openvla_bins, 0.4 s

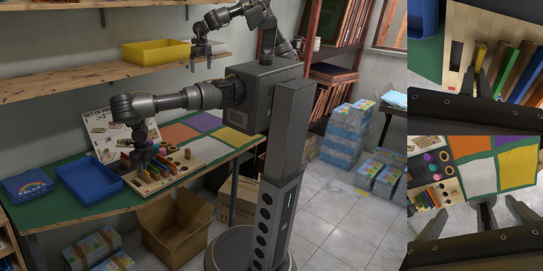R -14 -363 1601, -2 89 46, 72 -30 62, 110. L -293 174 1438, -2 89 45, 71 -30 64, 7. Base. Camera 895, 2 -89 -46

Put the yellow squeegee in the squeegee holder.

128 128 128 128 128 128 255 129 128 128 128 128 128 61 128 128 128
